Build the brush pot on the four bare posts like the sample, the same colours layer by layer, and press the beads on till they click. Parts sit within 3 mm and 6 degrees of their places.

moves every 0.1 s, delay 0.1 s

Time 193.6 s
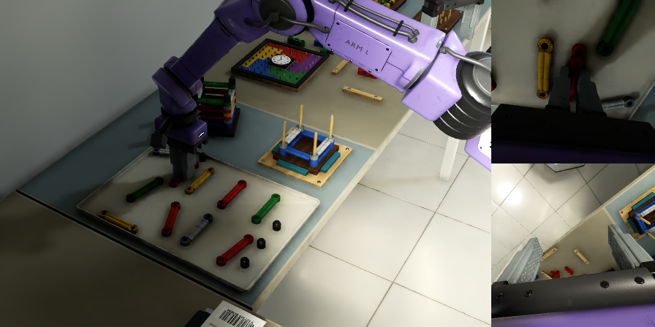C538 R596646534500600500412500452094e673558539 L468707507500600500416500554015e516594470

L501487500
L505471501500497500500
L512456504500493500500
L530445511500481500500
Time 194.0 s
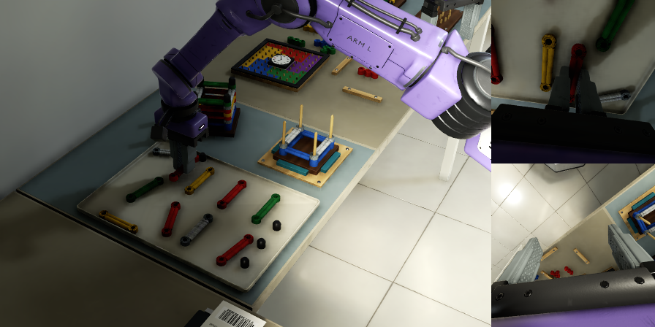C538 R596646534500600500412500452094e673558539 L469701507500600500414500552014e517590469

L549444517500469500500
L564455522499459499500
L571469525499454499500
L573484526499451499500
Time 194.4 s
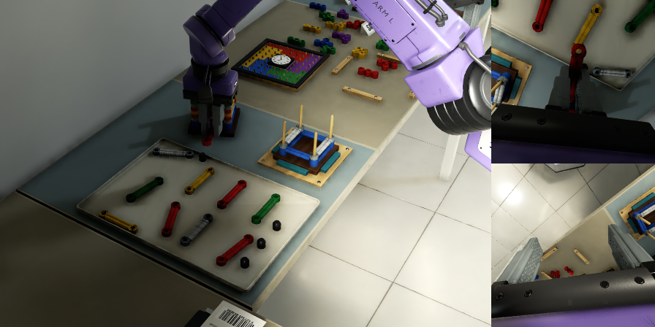C538 R596646534500600500412500452094e673558539 L486683514499600500401499517014e529573471

L573494526500451499500e560480533
L574499526500451499500
L575500526500451499500
L574501526500452499500
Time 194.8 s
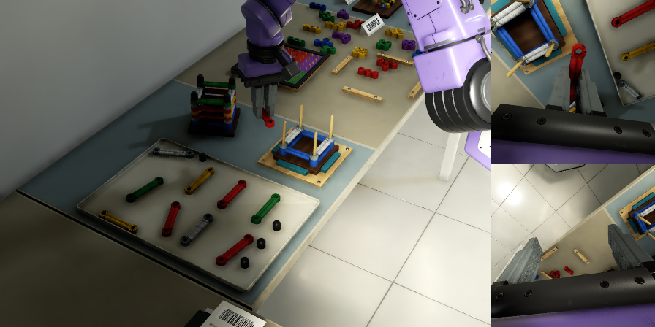C538 R596646534500600500412500452094e673558538 L511680523499600500409499458014e551564482

L569501524500455499500
L553501518500465499500e536499507
L536502512500477499500e517498501
L518501506501488499500
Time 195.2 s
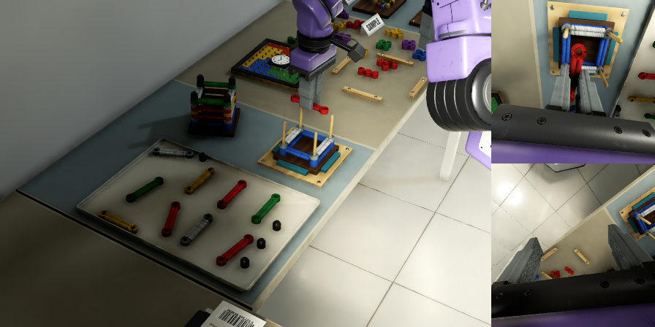C538 R596646534500600500412500452094e673558539 L533680531499600499441499419014e570563489

hold
hold
hold
hold
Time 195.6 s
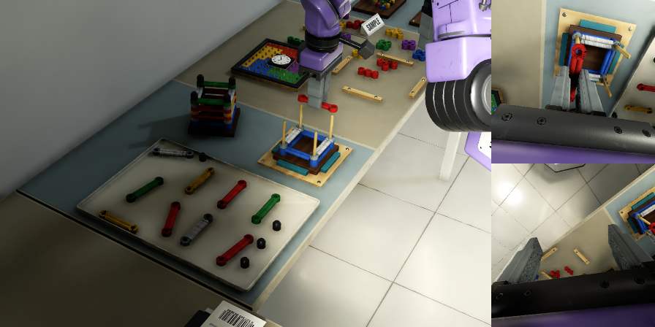C538 R596646534500600500412500452094e673558539 L536680532500600500447500415014e571563488

L501503500
L501506500e494502501
L500509500e490503502
L500512500e489505503
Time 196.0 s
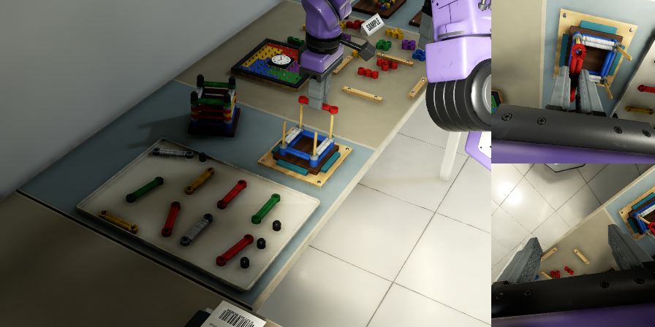C538 R596646534500600500412500452094e673558539 L537681532500600500447500415014e571563488

L500518500e490509508
L500525500e490513512
L500530500e489517515
L500531500e489518515
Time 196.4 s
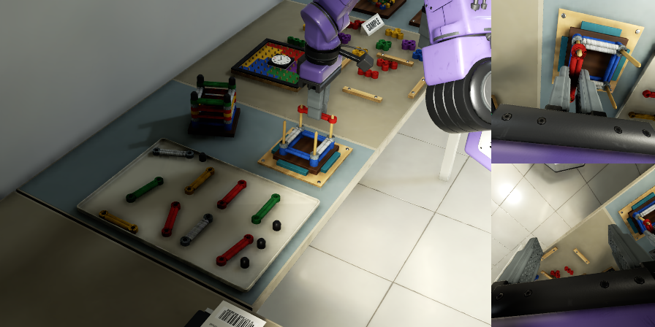C538 R596646534500600500412500452094e673558539 L536687532500600500447500415014e567566491

L501524500e492514512
L501515501500500500510e495509507
hold
L500502500
